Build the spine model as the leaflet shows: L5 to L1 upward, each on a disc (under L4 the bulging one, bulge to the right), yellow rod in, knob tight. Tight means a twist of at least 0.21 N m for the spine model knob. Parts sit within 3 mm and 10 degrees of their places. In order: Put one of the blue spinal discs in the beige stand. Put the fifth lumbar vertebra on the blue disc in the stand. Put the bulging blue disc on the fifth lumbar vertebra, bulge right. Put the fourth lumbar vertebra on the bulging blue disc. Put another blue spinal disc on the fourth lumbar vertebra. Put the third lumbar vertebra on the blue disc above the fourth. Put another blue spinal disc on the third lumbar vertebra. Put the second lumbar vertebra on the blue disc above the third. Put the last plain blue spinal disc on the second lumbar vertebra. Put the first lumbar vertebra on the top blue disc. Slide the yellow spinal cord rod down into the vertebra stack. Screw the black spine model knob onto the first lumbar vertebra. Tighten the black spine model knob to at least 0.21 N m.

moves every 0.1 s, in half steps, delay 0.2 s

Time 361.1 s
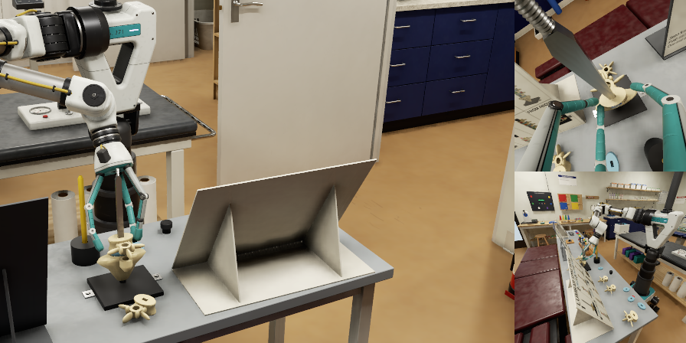C523 R444681582531583454419549534048t500490700i563537701m495504700e339591610

R503460542497496503500t500501500m499500500
R513446566496490506500i500500499
R531436584493486509500t500501500i501500499m498500500e536458494
R558432598492482512500
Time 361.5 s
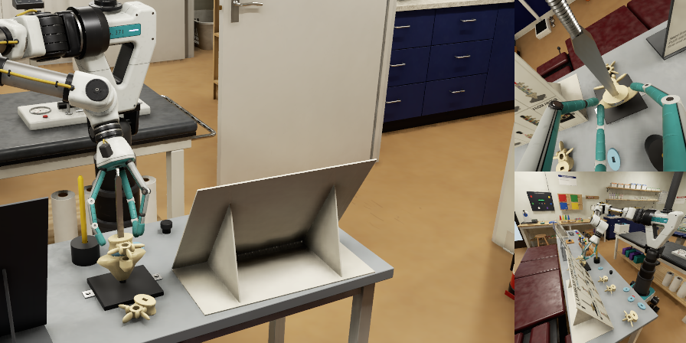C523 R445678584531583454419549533048t500490700i563537701m494504700e339590610

R578434600489480515500
R592440602488478518500
R596444602487476520500e648436493
R599448603487474520500e652436505
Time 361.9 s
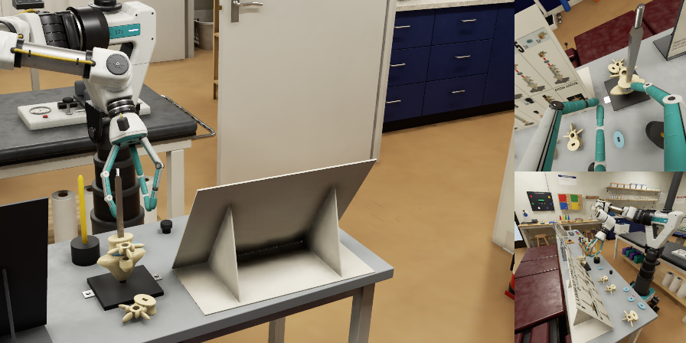C523 R452669597531583453414545524048t500491700i564537700m493504700e349582608

R600450602487472522500e655438516
R601458604485470523500e657446526
R602466606485470523500e656454535
R602478610485468523500e658462547
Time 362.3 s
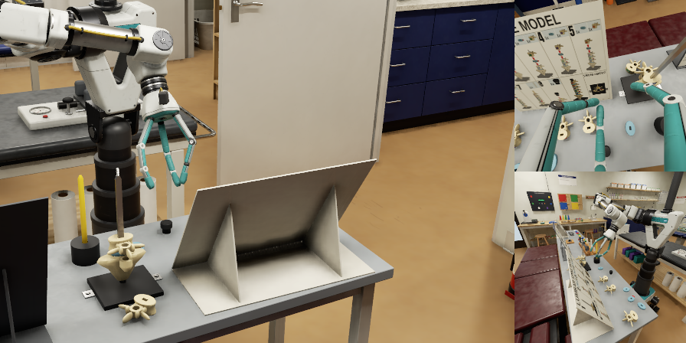C523 R467661613528582451407537509048t500491700i564537700m493504700e374572608

R599490614485468523500
R595506615486468525500
R589524617488470524500
R584542615488470524500
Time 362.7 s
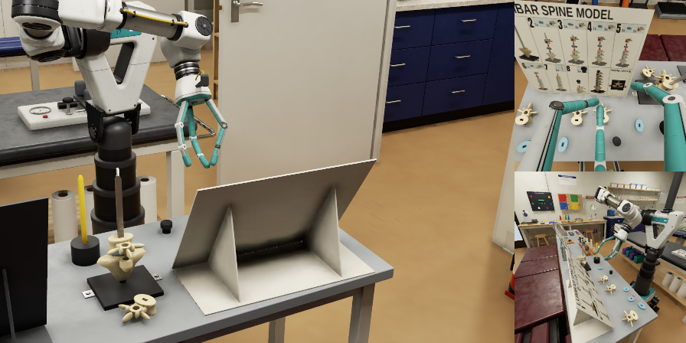C523 R483656629526582449403524490048t500491700i564537700m493504700e400565615

R577560614487472522500
R568576608489472521500e632540579
R562588602488474520500
R555598596490476519500
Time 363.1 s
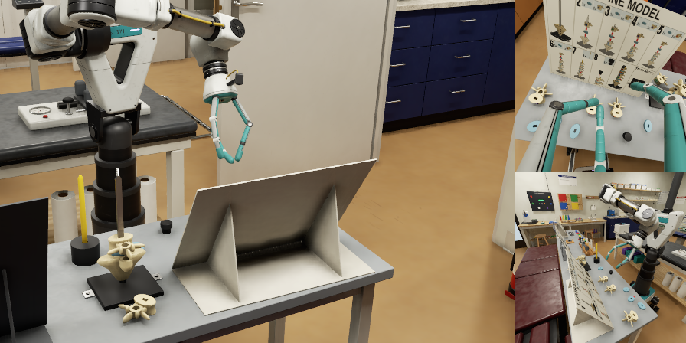C523 R496662647523582447404510474048t500491700i564537700m493504700e424566627

R548606589491478516500
R540608579492482514500
R532604565494484511500
R521590548497488508500
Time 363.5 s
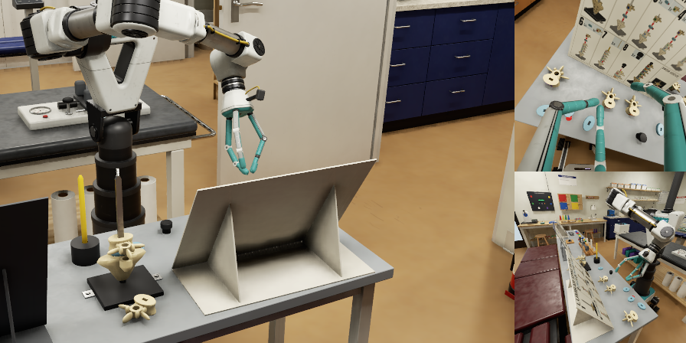C523 R506679663521581445409496460048t500491700i564537700m493504700e447578643

R514572529
R506544515
R502522506
hold
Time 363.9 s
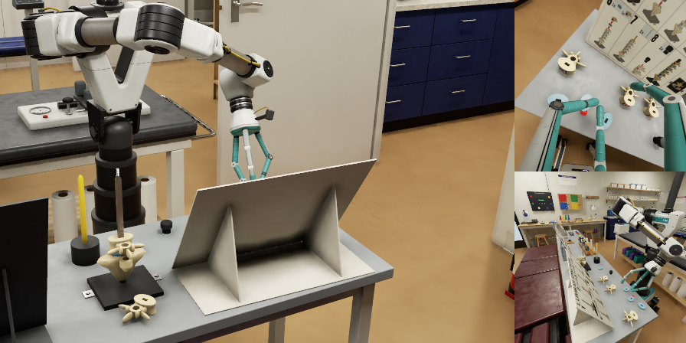C523 R510692670520581444411491455048t500491700i564537700m493504700e453586648

hold
hold
hold
hold
R498498501
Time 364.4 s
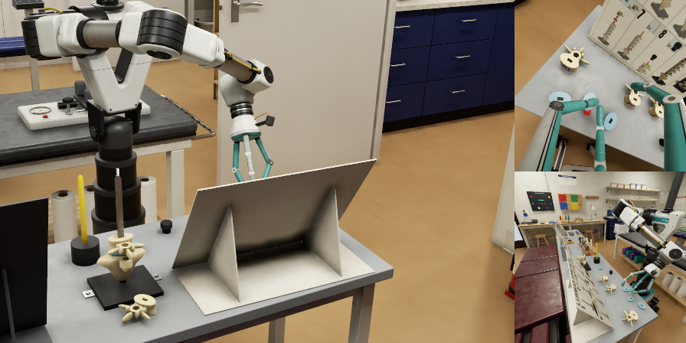C523 R510695671521581445412491454048t500491700i564537700m493504700e453588649

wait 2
R498498501t500495499i487492502
Rt500493500
Rt500492500i487492501
Rt500490501i487492500
Rt500490501i487492500
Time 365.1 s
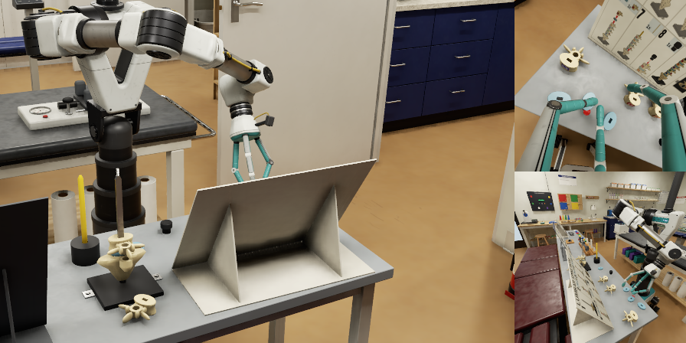C523 R510695670521581445412491454043t500485699i553530701m493504700e453588649

Rt500490501i488493500
Rt500490500i489494500
Rt500491500i490495500
Rt500491500i491495500
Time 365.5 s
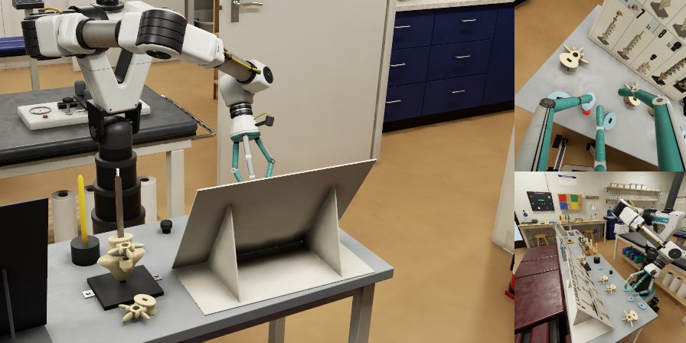C523 R510695670521581445412491454040t500474700i540522701m493504700e453588649

Rt500490500i491495500
Rt500490500i491495500
Rt500491500i491495500
Rt500492499i491495499
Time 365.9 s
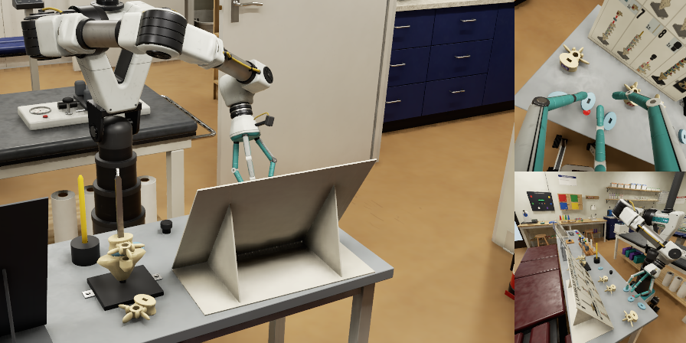C523 R510695670521581445412491454040t500462700i528516701m493504700e453588649

Ri491495499
R500502500i493496499
R499518496i494496500
R498538490i494496499e501540491
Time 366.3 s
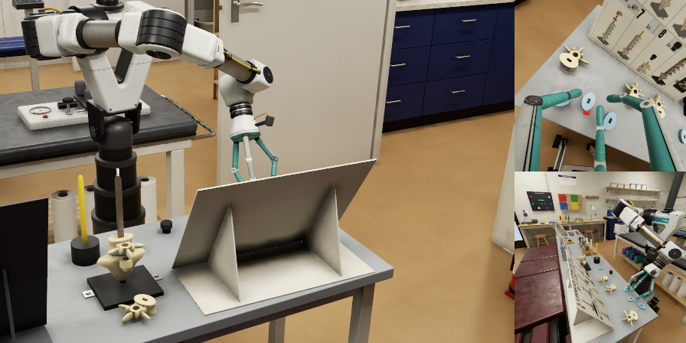C523 R510695670521581445412491454039t500451700i517510701m493504700e453588649

R498550490i494497499e497558482
R498552490i496498499e499562486
R500544494
R499532498
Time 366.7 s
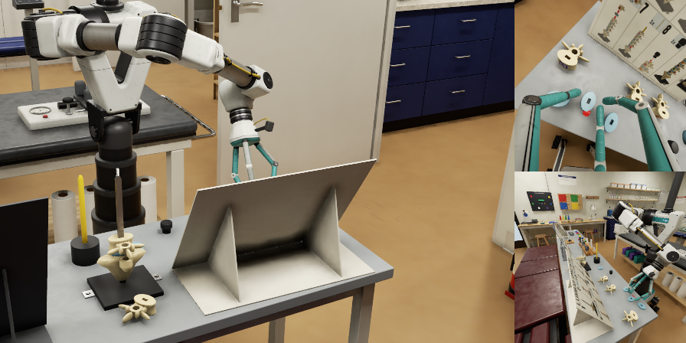C523 R510700669521581445412491454032t500451699i508505700m493504700e453594647

R500520500
hold
hold
R499500503
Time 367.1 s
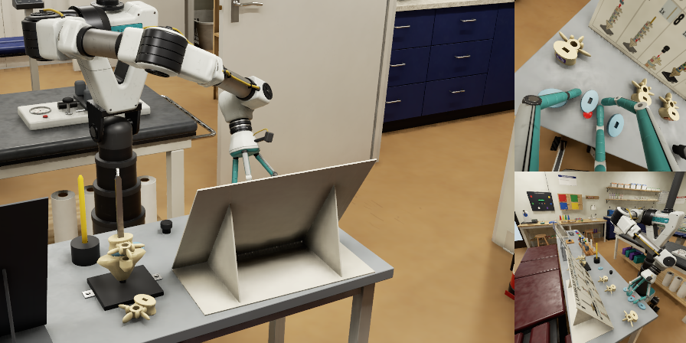C523 R510706668521581444411491454032t500451699i508505699m493504700e453598647

hold
hold
Rt500510500i498499500m502499499
hold
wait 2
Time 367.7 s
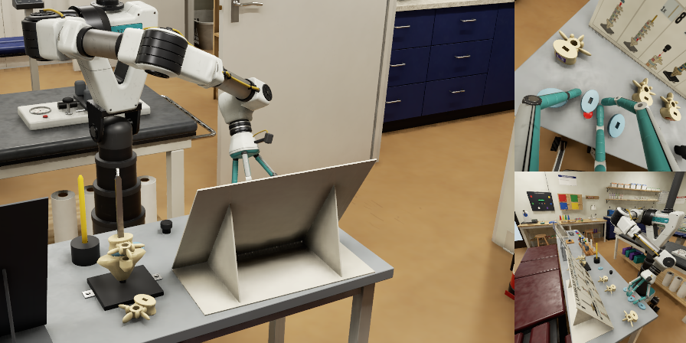C523 R510706668521581445411492454030t500452699i507504699m493504700e453598647

Rt500504500m501499500
Rt500505499m502498500
Rt500505499m502497500
Rm503495500
Rm503494499
